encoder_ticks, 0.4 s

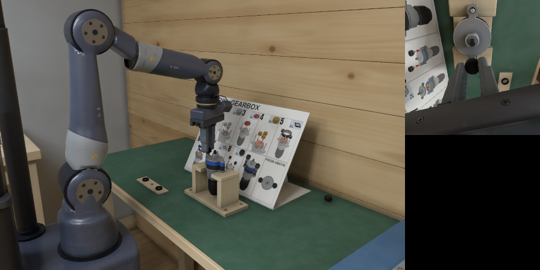R joints 5 12 91 0 76 -112, 426 -35 165, 0 0 -100, -96 -29 0, 19. Torso joints 378. Base. Camera -193 -830 492, 58 77 -28, 80 -60 -1
2110,2186,3087,2047,2917,769,19,378,0,0,2048

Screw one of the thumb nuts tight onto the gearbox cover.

2110,2188,3088,2046,2916,1362,0,378,0,0,2048
